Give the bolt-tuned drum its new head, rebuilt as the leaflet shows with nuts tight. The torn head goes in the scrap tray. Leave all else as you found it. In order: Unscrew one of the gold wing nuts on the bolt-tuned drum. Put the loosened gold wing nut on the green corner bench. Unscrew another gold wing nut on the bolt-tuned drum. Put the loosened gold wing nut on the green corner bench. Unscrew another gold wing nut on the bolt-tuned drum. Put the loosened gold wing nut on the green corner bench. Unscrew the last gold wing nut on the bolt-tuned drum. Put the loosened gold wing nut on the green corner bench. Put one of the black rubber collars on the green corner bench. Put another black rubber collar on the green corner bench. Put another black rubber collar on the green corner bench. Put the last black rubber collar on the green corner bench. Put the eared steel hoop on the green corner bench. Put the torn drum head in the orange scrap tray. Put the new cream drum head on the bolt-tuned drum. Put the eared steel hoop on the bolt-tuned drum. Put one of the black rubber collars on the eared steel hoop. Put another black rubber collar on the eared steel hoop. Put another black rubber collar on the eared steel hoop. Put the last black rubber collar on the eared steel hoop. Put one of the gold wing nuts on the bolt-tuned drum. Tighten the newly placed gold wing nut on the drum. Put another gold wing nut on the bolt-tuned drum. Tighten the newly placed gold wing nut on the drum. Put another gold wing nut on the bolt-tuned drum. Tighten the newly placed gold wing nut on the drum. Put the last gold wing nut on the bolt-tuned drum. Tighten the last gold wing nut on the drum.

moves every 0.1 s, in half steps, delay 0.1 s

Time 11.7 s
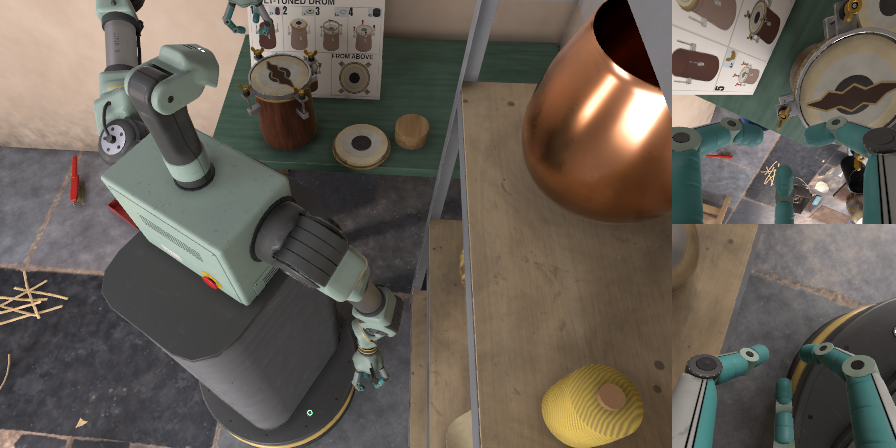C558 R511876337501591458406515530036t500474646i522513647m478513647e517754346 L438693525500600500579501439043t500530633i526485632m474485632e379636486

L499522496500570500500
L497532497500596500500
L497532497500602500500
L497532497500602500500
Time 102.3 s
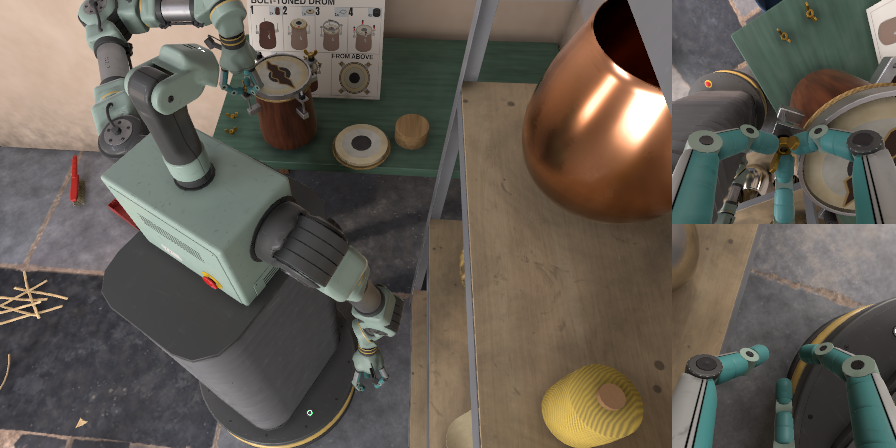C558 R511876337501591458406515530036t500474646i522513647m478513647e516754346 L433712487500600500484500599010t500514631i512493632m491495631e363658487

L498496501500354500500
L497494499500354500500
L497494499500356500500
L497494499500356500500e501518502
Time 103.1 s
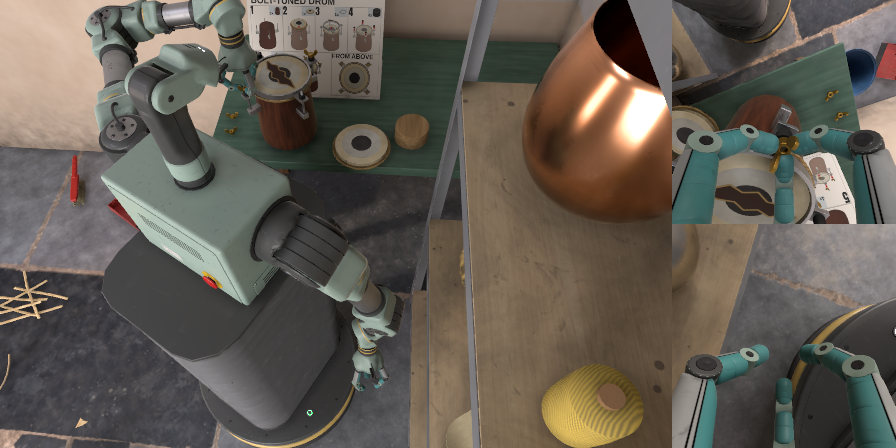C558 R511876337501591458406515530036t500474646i522513647m478513647e516754346 L432712488501600499400500490010t500514631i512493632m491495631e363665487

hold
hold
L498496494500504500500t500498499i495503497m504502498
L498496494500506500500t500501500i499500500m501500500
L498496494500508500500t500502500i501499500m499499500
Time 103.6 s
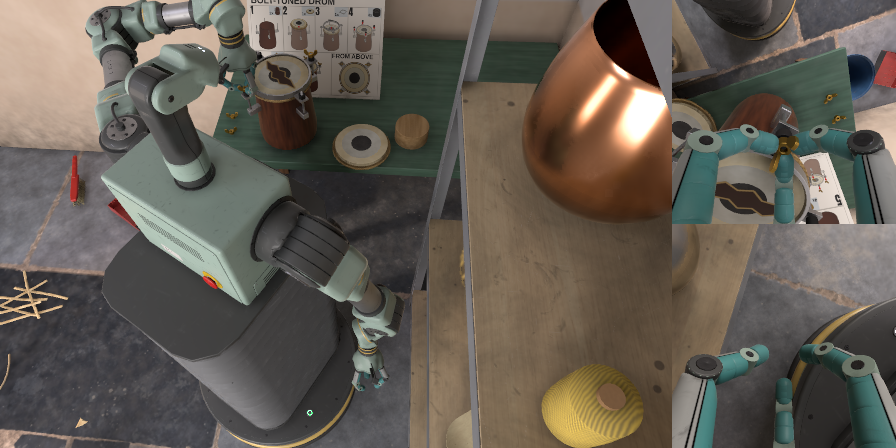C558 R511876337501591458406515530036t500474646i522513647m478513647e516754346 L432712488501600500401501489010t500515631i512493632m491495631e363665487

L497496492501518502500t500503500i503499500m498499500
L499496492501558502500t500504499i503499499m497498499
L500496494500602500500t500509502i507497500m491495500
L501498497500634500500t500513502i511494500m485490500
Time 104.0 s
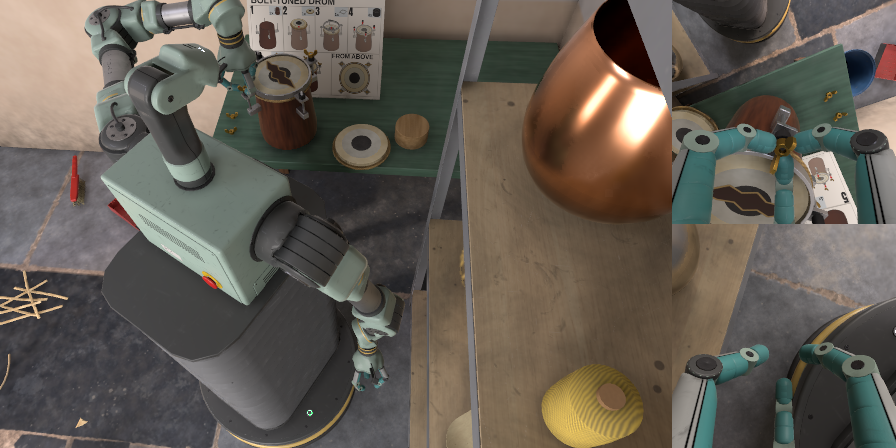C558 R511876337502591458406515530036t500474646i522513647m478513647e516754346 L432712488500600500400500509018t500518631i515491632m486494632e363664487

L501498497500644500500m484488500
L503498497500646500500m487489500
L501496497500646500500m495495500
L499496498500646500500t500500499m502501501
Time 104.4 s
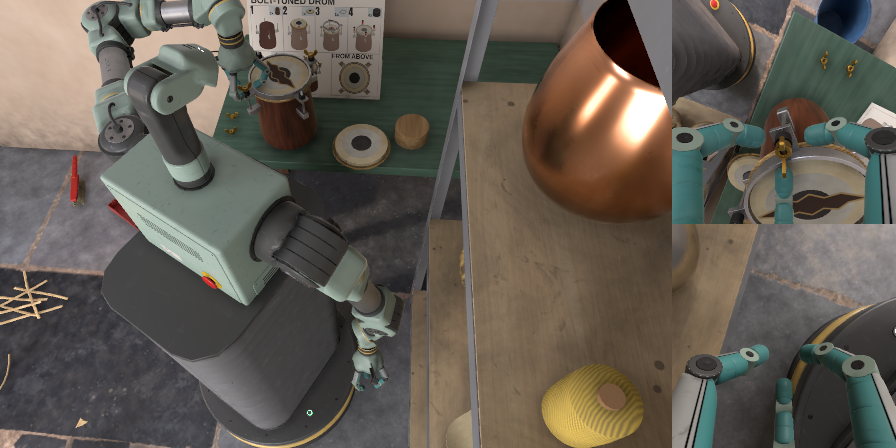C558 R511876337501591458406515530036t500474646i522513647m478513647e516754346 L432712487500600499441500581047t500530633i525486632m470482632e363660487

L499496498502646499500m504503501
L499498496500644500500e503472497
L501498497500644500500m502502500
L501496497500646500500
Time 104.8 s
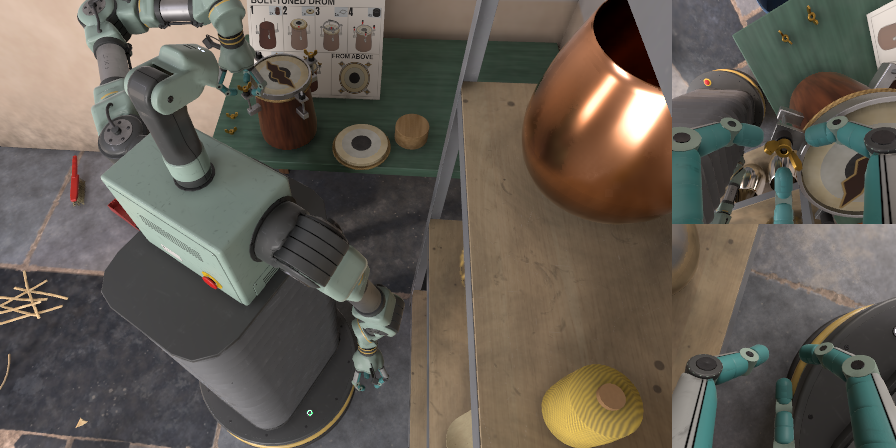C558 R511876337501591458406515530036t500474646i522513647m478513647e516754346 L432712487499600500525500597044t500530632i526485632m473484632e362655486

L501496497500646500500
L499496496500646500500
L499498496500646500500
L499498498500646500500
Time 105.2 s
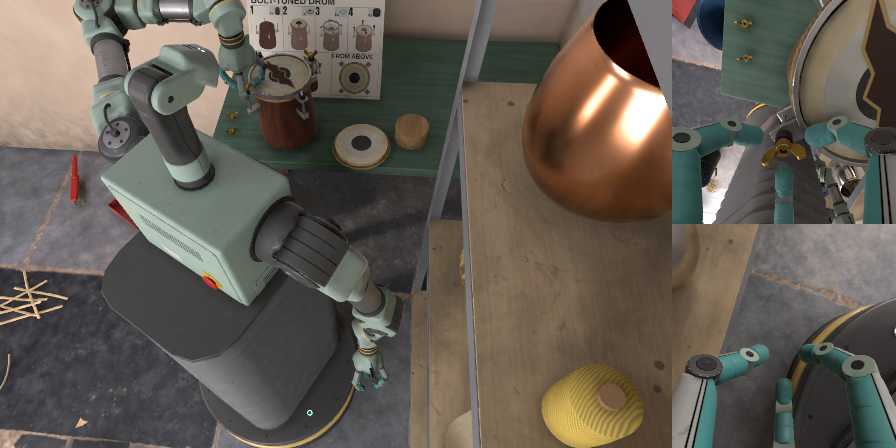C558 R511876337501591458406515530036t500474646i522513647m478513647e517754346 L432712487499600500590501543044t500530632i526485632m474485632e362652486

L499498498500646500500
L499496498500646500500
L499496498499646498500
L499496498499646498500
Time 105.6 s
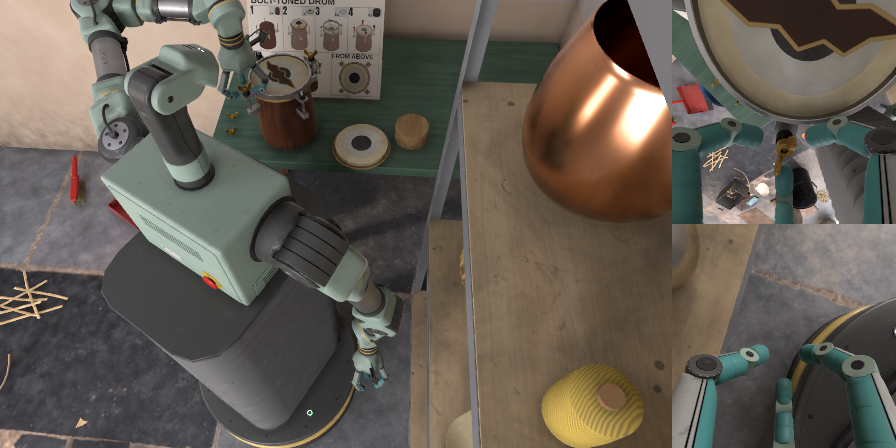C558 R511876337501591458406515530036t500474646i522513647m478513647e517754346 L432712487500600500590501457044t500530632i526485632m474485632e362650485

L499498498500644500500e500480496
L501498497500644500500
L501498497500646500500
L501496497500646500500
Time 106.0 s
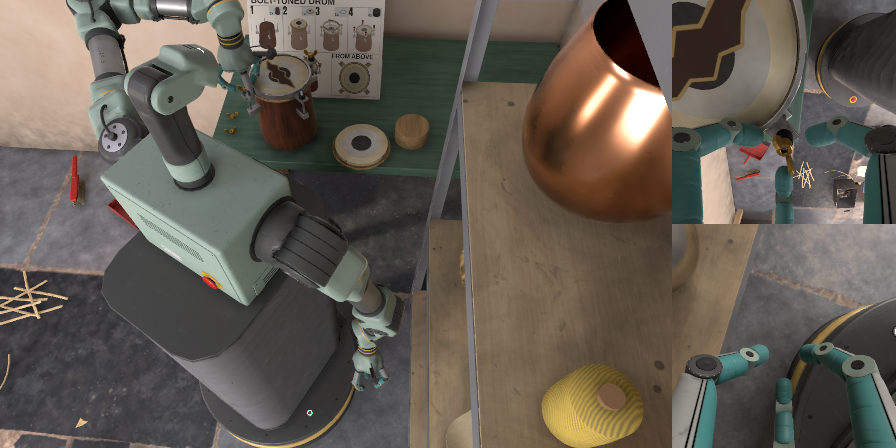C558 R511876337501591458406515530036t500474646i522513647m478513647e517754346 L432712488500600500525500403044t500530632i526485632m474485632e362647484

L499496498500638500500
L499496496500596500500
L499498496500550500500
hold
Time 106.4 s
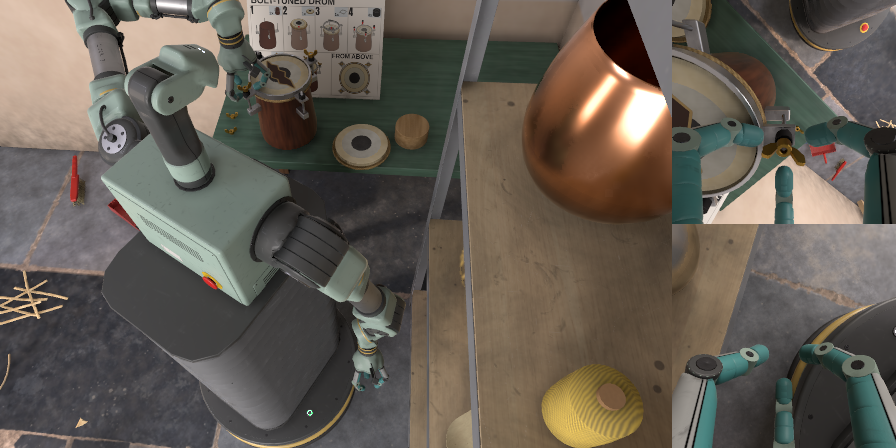C558 R511876337501591458406515530036t500474646i522513647m478513647e517754346 L432712487500600500454500411044t500530632i526485632m474485632e362645484

hold
hold
L501496497500508500500t500494500i493504500m507504500
L504496499500516500500t500490500i490506500m510506500
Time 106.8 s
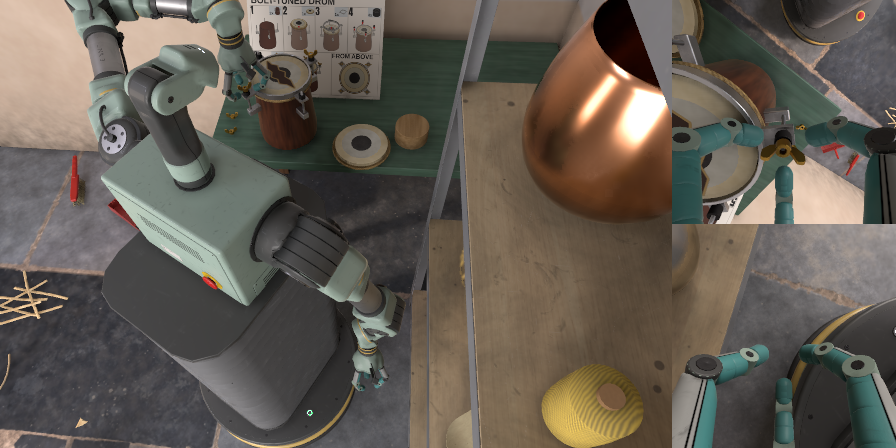C558 R511876337501591458406515530036t500474646i522513647m478513647e517754346 L432712487500600500450500413041t500529632i525486632m475486632e362645484

L506496498500524500500t500488500i490506500m510506500
Lt500490500i491505500m510506500
L501498497500472500500t500492500i496502500m504502500
L499496498500418500500t500499500i496502500m505502500
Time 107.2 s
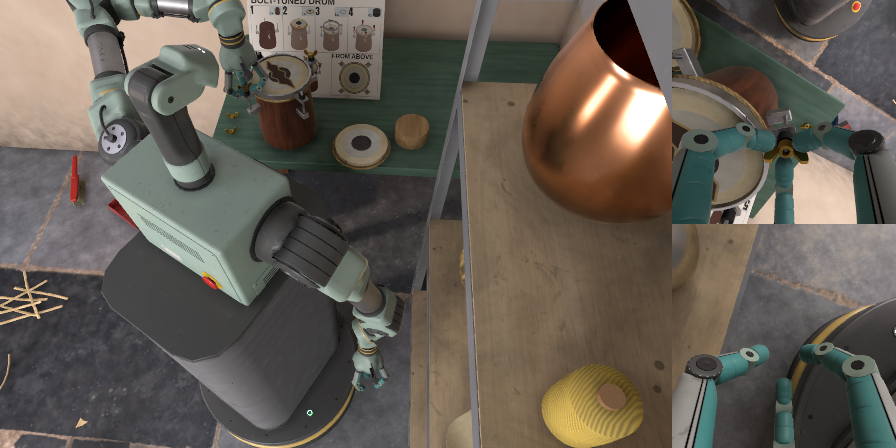C558 R511876337501591458406515530036t500474646i522513647m478513647e517754346 L433711487500600500444500417016t500516633i514492633m486492633e363645484

L498498501500376500500t500503500i499500500m501500500
L498498501500362500500t500500498i493503496m506504496
L498498501500360500500t500494495i488505491m511507491e503508503
L497498499500360500500t500491494i484507488m514509489
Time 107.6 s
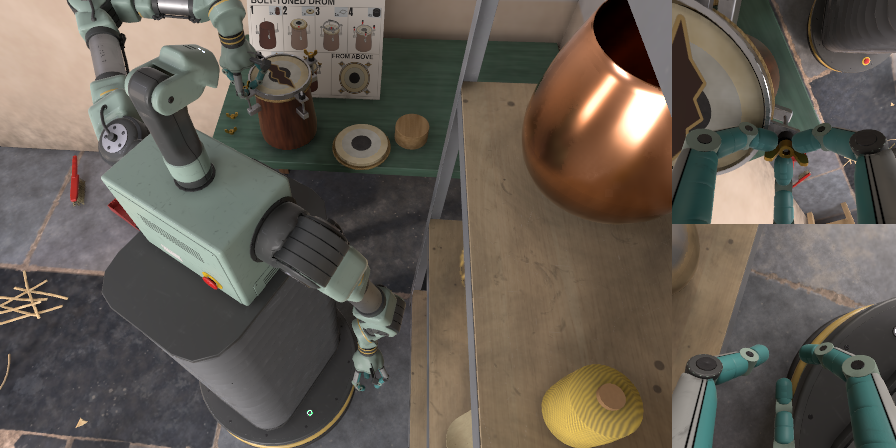C558 R511876337501591458406515530036t500474646i522513647m478513647e517754346 L433712488500600500518500402013t500515631i512495631m488493632e362647484

L497496499500360500500i487505491m513508490
L499494496500360500500t500492496i487505492m514508490
L499494496501360502500
L499494496503360501500
